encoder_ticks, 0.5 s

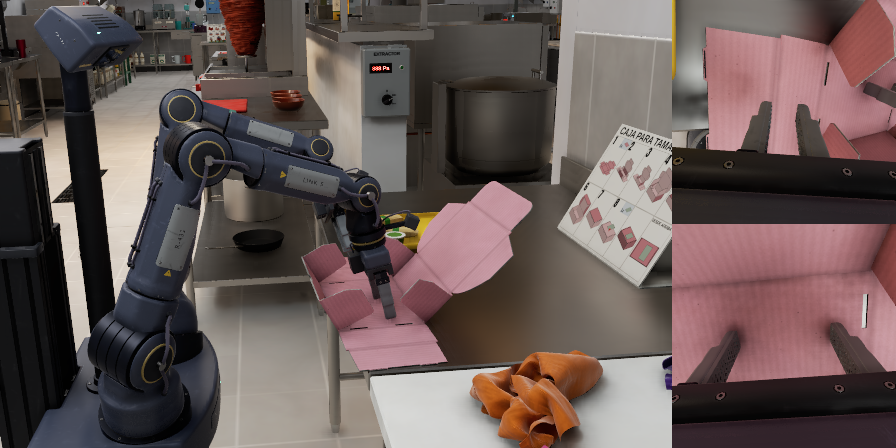R joints -50 35 -31 86 -6 59 21, 504 -38 817, 21 2 -98, 7 -100 0, 90. L joints 1 9 -7 99 16 60 -9, 465 214 852, 26 -50 -83, 7 -85 53, 24. Torso joints 277. Base. Camera 294 -1348 1366, 9 95 -28, 99 -10 -2
1484,2446,1699,3031,1978,2716,2284,90,2056,2151,1966,3171,2226,2726,1948,24,277,0,0,2048

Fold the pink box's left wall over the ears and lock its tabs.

1488,2451,1699,3039,1979,2706,2284,90,2119,2110,1909,3143,2119,2871,1868,62,276,0,0,2048
